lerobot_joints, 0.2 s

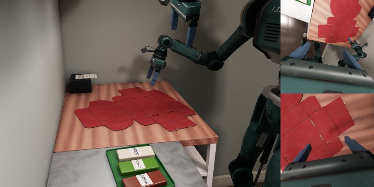R joints 28 26 -10 93 29 -96 5, 541 -308 83, 33 4 -94, 10 -100 0, 110. L joints 127 40 -113 91 -48 77 -120, 478 142 379, 1 -35 -94, 28 -90 34, 110. Torso joints 491. Base. Camera 655 1067 508, -4 -94 -34, -100 4 0
{"right_j1.pos": 27.7, "right_j2.pos": 25.6, "right_j3.pos": -9.9, "right_j4.pos": 92.8, "right_j5.pos": 28.8, "right_j6.pos": -96.4, "right_j7.pos": 5.1, "right_grip.pos": 100, "left_j1.pos": 127.5, "left_j2.pos": 40.1, "left_j3.pos": -113.2, "left_j4.pos": 90.5, "left_j5.pos": -48.0, "left_j6.pos": 77.4, "left_j7.pos": -119.7, "left_grip.pos": 100, "t1.pos": 490.7, "forward.pos": 0.0, "left.pos": 0.0, "turn_left.pos": 0.0}

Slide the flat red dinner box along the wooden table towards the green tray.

{"right_j1.pos": 27.7, "right_j2.pos": 25.6, "right_j3.pos": -9.9, "right_j4.pos": 92.8, "right_j5.pos": 28.8, "right_j6.pos": -96.5, "right_j7.pos": 5.1, "right_grip.pos": 100, "left_j1.pos": 122.2, "left_j2.pos": 37.9, "left_j3.pos": -111.0, "left_j4.pos": 90.7, "left_j5.pos": -42.9, "left_j6.pos": 66.4, "left_j7.pos": -109.6, "left_grip.pos": 100, "t1.pos": 490.3, "forward.pos": -0.1, "left.pos": -0.1, "turn_left.pos": 0.0}
